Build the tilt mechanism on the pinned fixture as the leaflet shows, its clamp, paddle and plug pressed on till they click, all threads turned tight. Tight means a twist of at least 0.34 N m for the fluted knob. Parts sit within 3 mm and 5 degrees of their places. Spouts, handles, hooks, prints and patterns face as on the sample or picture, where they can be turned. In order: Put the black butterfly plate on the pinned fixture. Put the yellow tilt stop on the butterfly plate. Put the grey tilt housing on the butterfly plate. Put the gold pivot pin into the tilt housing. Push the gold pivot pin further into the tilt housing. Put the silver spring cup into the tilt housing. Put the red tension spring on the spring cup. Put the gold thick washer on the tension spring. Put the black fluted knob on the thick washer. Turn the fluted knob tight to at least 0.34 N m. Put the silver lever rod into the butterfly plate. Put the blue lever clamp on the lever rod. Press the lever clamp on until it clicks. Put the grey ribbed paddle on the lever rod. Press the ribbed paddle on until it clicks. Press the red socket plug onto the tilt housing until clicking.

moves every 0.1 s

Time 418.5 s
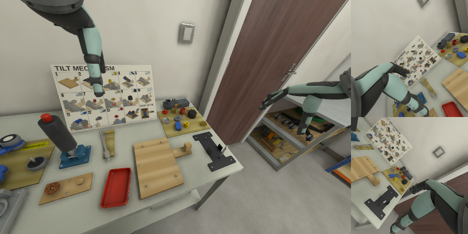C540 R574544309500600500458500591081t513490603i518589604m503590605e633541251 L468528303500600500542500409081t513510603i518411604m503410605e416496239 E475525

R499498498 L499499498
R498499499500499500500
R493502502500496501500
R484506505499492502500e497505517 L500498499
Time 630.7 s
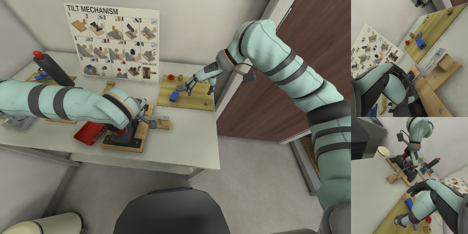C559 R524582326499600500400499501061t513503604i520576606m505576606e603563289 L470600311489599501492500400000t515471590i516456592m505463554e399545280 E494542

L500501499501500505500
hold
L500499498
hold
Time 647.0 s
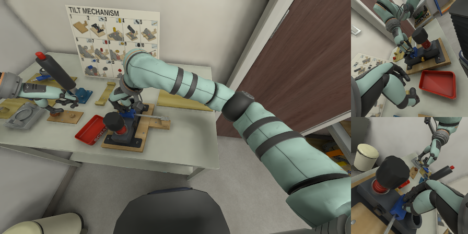C558 R456592313500600501401500512002t512532604i520547605m505546605e548571302 L412586308500600500412500452010t514477590i515444591m505464562e368534230 E494542

R501504500t502494500i501506499m500507499
R502497500t502487500i501513499m500515499
R504489502500505500500t502479500i501520499m500517500
R507482503501510500500t501476500i500520500m500517501
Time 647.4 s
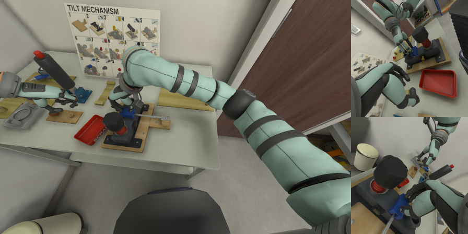C559 R457590312501600501401501515025t514521604i521558605m505559605e549569301 L412585307500600500412500452010t514477590i515444591m505464562e369533228 E494542

R511485505501514500500t499482500i499517501m500516501
R513492508500517500500t499485500i499515501m500516500
R514497511500518500500t499485500i500515500m500517500 L501499499
R514499512500518500500t500486499i500511500m500515500e509501501
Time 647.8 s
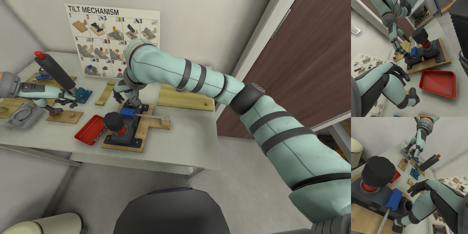C558 R462587317501600501408500539069t513498605i520580606m505579606e553565303 L412585307500600500412500452010t514477590i515444591m505464562e369533229 E494542

R514499512500518500500i500507500
R514499512500518500500i500504499
R514499511500518500500
R515500510500518500500
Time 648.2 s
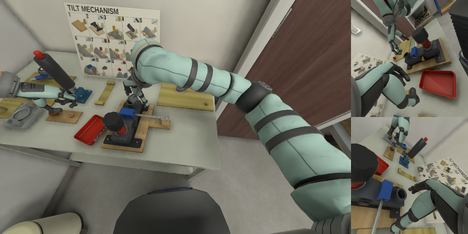C559 R468586322501600500422500563081t513490603i520586605m505589606e557564304 L412585307500600500412500452010t514477590i515444591m505464562e369533228 E494542

R515501511500518500500
R514501512500518500500
R514501512500518500500
R514501511500518500500
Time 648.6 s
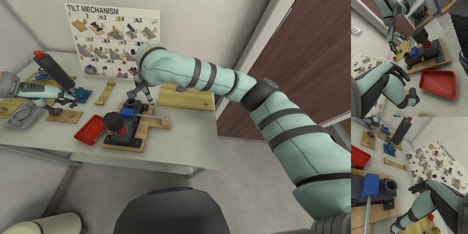C559 R474588328501600500443501582081t513490603i520586605m505589606e560562304 L412585307500600500412500452010t514477590i515444591m505464562e369533228 E494542

R514501511501518500500
R514502511501518500500
R514502511500518500500
R514502511500518500500
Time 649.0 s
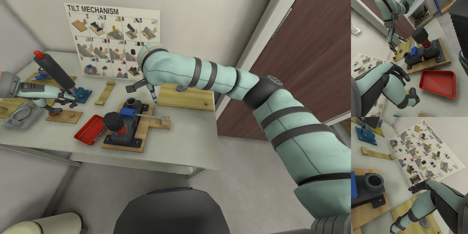C559 R480589333501600500468500595081t513490603i520586605m505589606e561560304 L412585307500600500412500452010t514477590i515444591m505464562e369533228 E494542

R514502511500518500500
R514502510500518500500
R514502510500518500500
R514502511500518500500
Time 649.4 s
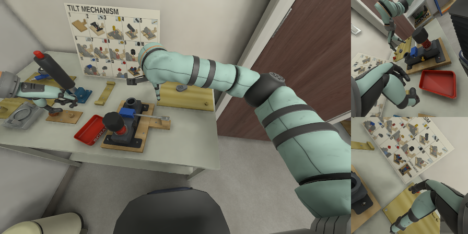C559 R486591339500600500496500600081t513490603i520586605m505589606e561557305 L412585307500600500412500452010t514477590i515444591m505464562e369533228 E494542

R514503511500518500500
R514503511501518500500
R514503511501518500500
R514503511500518500500
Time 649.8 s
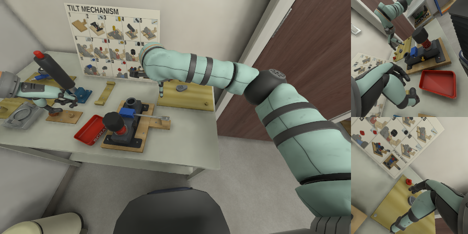C559 R492593344500600500524500597081t513490603i520586605m505589606e559555305 L412585307500600500412500452010t514477590i515444591m505464562e369533228 E494542

R513503511500518500500
R513503510500518500500
R514503510500518500500
R514504511500518500500
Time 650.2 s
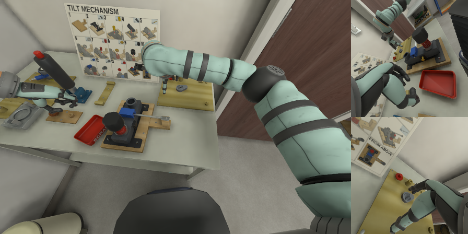C559 R497595349500600500550500587081t513490603i520586605m505589606e557553305 L412585307500600500412500452010t514477590i515444591m505464562e369533228 E494542

R513504511500518500500
R514504510500518500500
R514504510501518500500e489503499
R513505510501518500500
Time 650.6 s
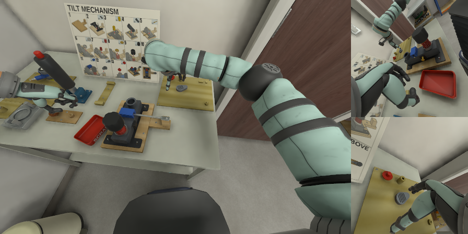C559 R503598355500600500572500569081t513490603i520586605m505589606e554553305 L412585307500600500412500452010t514477590i515444591m505464562e369533228 E494542

R513506510500518500500
R513506509500518500500
R513507509501518500500
R511508508501517500500
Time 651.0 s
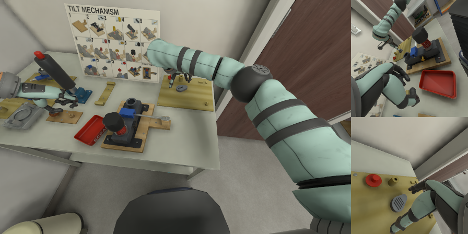C558 R508601360500600500589500546081t513490603i520586605m505589606e548553305 L412585307500600500412500452010t514477590i515444591m505464562e369533228 E494542

R509508505500514500500e482497498
R506507503500511500500e483493498
R503502501501506500500e488496498
hold
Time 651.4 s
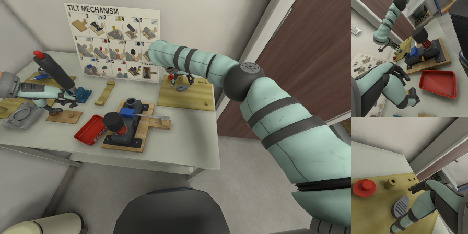C559 R511605362500600500595500530081t513490603i520586605m505589606e543551304 L412585307500600500412500452010t514477590i515444591m505464562e369533228 E494542

R502498498500500500500
hold
hold
R502502497500501500500t500507501i500498500m500498499
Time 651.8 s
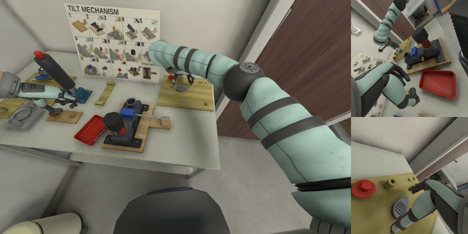C559 R511605362500600500595500530081t513490603i520586605m505589606e542551304 L412585307500600500412500452010t514477590i515444591m505464562e369533228 E494542

R502506497t500512501i500493500m500492499
R502507497500501500500t500515501i500490500m500489500
R502507498t500511500m500487500
R502505498t500504500i500493499m500493500
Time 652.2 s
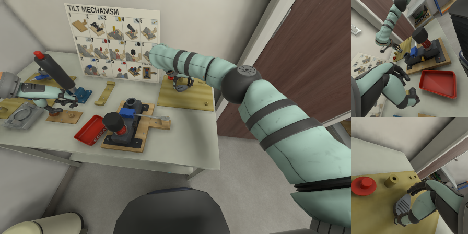C559 R511608362500600500596500528060t513504605i520576606m505578605e542553303 L412585307500600500412500452010t514477590i515444591m505464562e369533228 E494542

R502502498t500503500i500497500m500495500
Ri500501500m500499500
Rt500509500i499500500m500498500
Rt500514499i500496500m500496500
Rt500516499i500494500m500493500
hold
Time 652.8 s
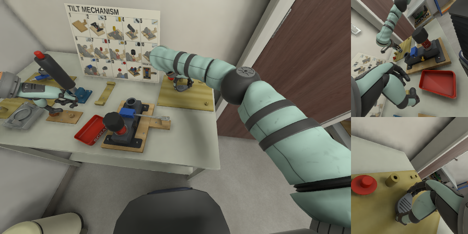C559 R511609362500600500596500528054t513508605i520574605m505575605e542553304 L412585307500600500412500452010t514477590i515444591m505464562e369533228 E494542

Ri499493500m500492499
hold
R501494498500499500500
R501489497500496500500
R500487495500490500500
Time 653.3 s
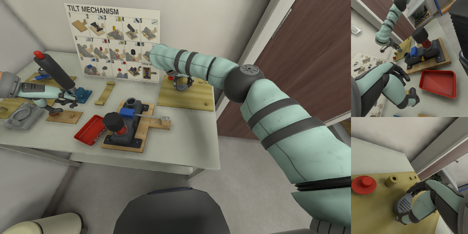C559 R511607361501600500594500533054t513508605i520574605m505575605e544552304 L412585307500600500412500452010t514477590i515444591m505464562e369533228 E494542

R500486492500485500500
R499487489500483500500
R499489488500482500500
R499490487500482501500
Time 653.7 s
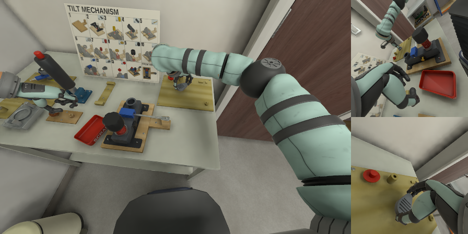C559 R510602357501600500582499557054t513508605i520574605m505575605e554549305 L412585307500600500412500452010t514477590i515444591m505464562e369533228 E494542

R498491487500483501500
R498492487500483500500
R498492487499482500500
R498492487499482500500
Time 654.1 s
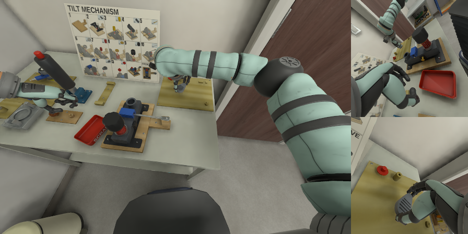C559 R509599352500600500563500577054t513508605i520574605m505575605e563548305 L412585307500600500412500452010t514477590i515444591m505464562e369533228 E494542

R499493486500482500500
R499493486500482500500
R498493486500482500500
R497493486500482500500
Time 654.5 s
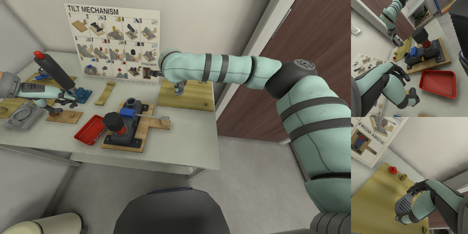C559 R508597346501600501539499592054t513508605i520574605m505575605e570549305 L412585307500600500412500452010t514477590i515444591m505464562e369533228 E494542

R498494486499483500500
R498494487499483501500
R498494487500482501500
R498494486500482500500
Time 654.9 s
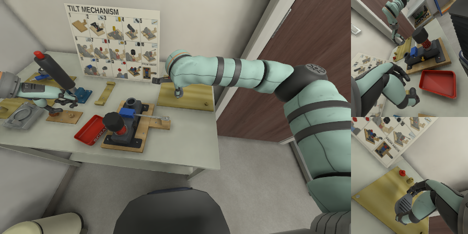C559 R506595340500600501512499599054t513508605i520574605m505575605e577550303 L412585307500600500412500452010t514477590i515444591m505464562e369533228 E494542

R498494486500482500500
R498494486500482500500
R498494486500482500500
R499495486499482500500
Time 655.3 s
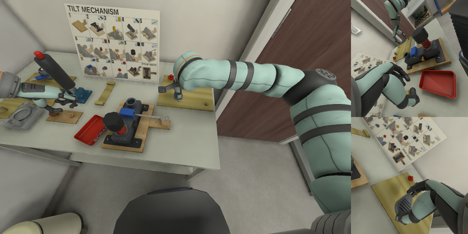C559 R505593334500600501484499599054t513508605i520574605m505575605e583552302 L412585307500600500412500452010t514477590i515444591m505464562e369533228 E494542

R498494486499482500500
R498495486500483500500t501515499m501492499
R498495486500482501500
R498495486500482501500
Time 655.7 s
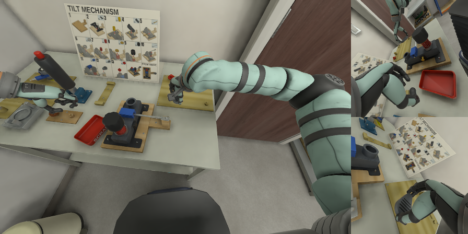C559 R503591328500600501457499590054t513508605i520574605m505575605e587554300 L412585307500600500412500452010t514477590i515444591m505464562e369533228 E494542

R498495486500482500500
R498495485499482500500
R498496485499482500500
R497496486500482500500
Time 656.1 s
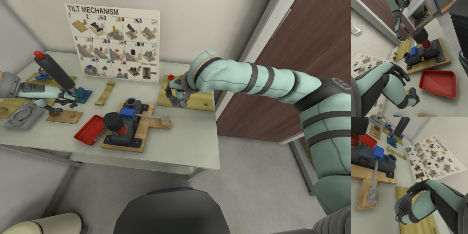C559 R502589322500600500434500575054t513508605i520574605m505575605e591555298 L412585307500600500412500452010t514477590i515444591m505464562e368533228 E494542

R498497486500482500500
R498496486500482501500
R498496486500482501500
R498497485500482500500
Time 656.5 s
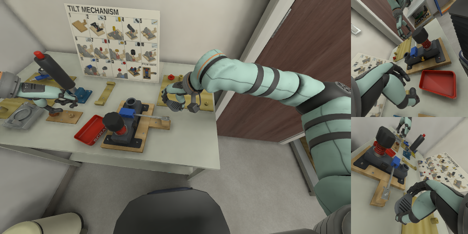C559 R501589316500600501416499554054t513508605i520574605m505575605e593557297 L412585307500600500412500452010t514477590i515444591m505464562e368533228 E494542

R498498485499482500500
R497499485499482500500
R497499486500483500500
R498501486500483500500
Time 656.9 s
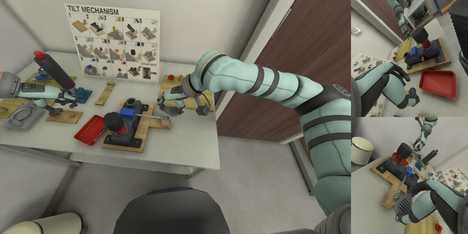C559 R499589310500600500404500529054t513508605i520574605m505575605e593558296 L412585307500600500412500452010t514477590i515444591m505464562e368533228 E494542

R498503487500483500500
R499503491500487500500
R500503495500491500500
R500502498500495500500
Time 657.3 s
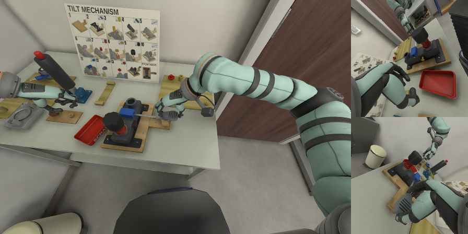C559 R498591307500600500401500511054t513508605i520574605m505575605e593561296 L412585307500600500412500452010t514477590i515444591m505464562e368533228 E494542

hold
Rt502515498i498493500
hold
R502499499
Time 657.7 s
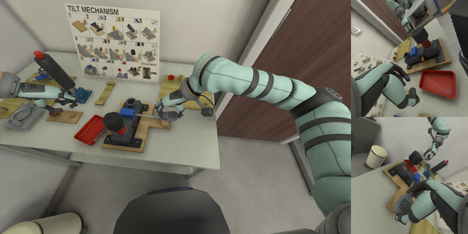C559 R498591307500600500401500510054t514508604i520574605m505574605e593561296 L412585307500600500412500452010t514477590i515444591m505464562e368533228 E494542

R503500499500501500500
R504502498500502499500
R503503498
R502504499t500514499
